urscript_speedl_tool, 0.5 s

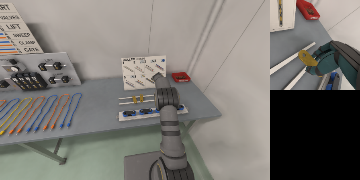R 251 593 605, 0 100 0, 93 0 37, 24, tips 13 20 105, 17 57 105, 3 57 105. Base. Head -8 43. Camera 670, 0 68 73, 100 0 0

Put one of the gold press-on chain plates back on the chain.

speedl(in_tool([-0.095, -0.054, -0.007, 0.00, 0.01, -1.39]), a=5)
rq_move(224)
set_thumb([0.000, 0.000, 0.000])
set_index([0.000, 0.000, 0.000])
set_middle([0.000, 0.000, 0.000])
set_base([0.000, 0.000, 0.000])
set_head([0.00, 0.00])
